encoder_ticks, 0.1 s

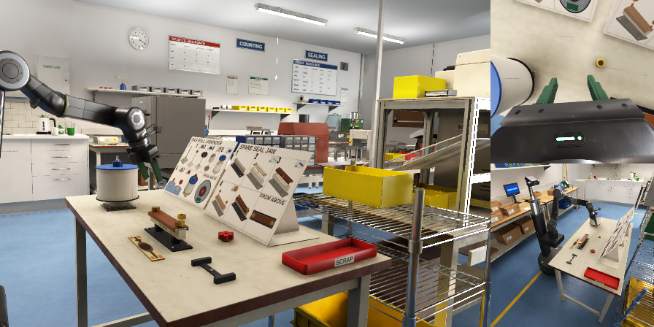R joints -21 24 75 1 55 0, 620 143 145, 40 16 -90, 36 -93 -1, 58. Torso joints 265. Base. Camera 153 -1117 350, 56 82 -11, 83 -56 3
1813,2325,2903,2054,2676,2044,58,265,0,0,2048

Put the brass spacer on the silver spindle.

1860,2369,2901,2052,2635,2050,58,265,0,0,2048
